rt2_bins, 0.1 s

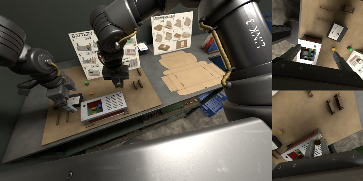R 438 16 151, 1 0 -100, -14 -99 0, 20. L 389 230 166, 1 0 -100, 99 15 1, 110. Base. Head -11 55. Camera 120 -14 544, 56 -11 -82, -19 -98 0

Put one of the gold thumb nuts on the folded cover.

0 128 128 128 128 128 128 255 128 128 128 128 128 128 0 128 128 128 128 128
